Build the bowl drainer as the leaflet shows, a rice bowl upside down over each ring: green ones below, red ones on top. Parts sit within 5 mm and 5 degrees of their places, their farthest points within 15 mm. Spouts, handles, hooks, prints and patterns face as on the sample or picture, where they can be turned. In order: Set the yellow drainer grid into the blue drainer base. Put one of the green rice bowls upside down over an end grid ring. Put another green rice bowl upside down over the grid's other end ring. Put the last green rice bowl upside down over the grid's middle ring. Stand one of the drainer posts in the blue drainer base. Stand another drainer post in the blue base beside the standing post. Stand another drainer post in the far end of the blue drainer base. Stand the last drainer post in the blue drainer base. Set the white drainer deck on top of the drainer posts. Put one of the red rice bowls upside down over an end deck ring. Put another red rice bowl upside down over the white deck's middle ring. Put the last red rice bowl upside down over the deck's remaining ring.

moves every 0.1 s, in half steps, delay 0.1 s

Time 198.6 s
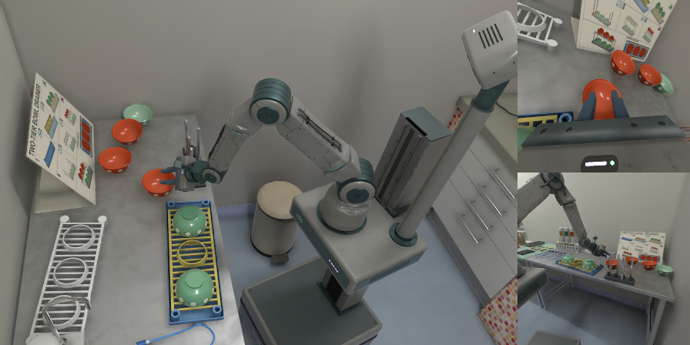C546 R449787507423556530495448585028e529674476

B556500500
B557500500
B552500500
B543500500
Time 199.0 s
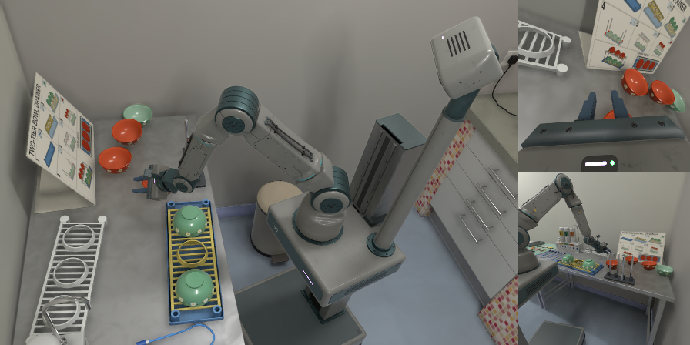C546 R431787497423556530495448585028e508674465

B530500500
B514500500
hold
hold
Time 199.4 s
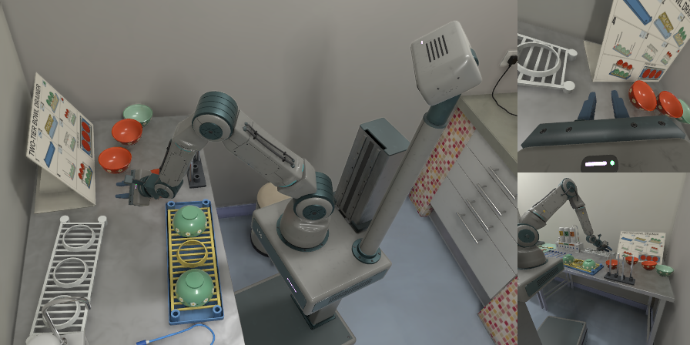C546 R418787490423557531495448585028e496674459

R500498514506500497500 B501500500
R497500531513500492500
R497498559522498486500
R502496587531496479500
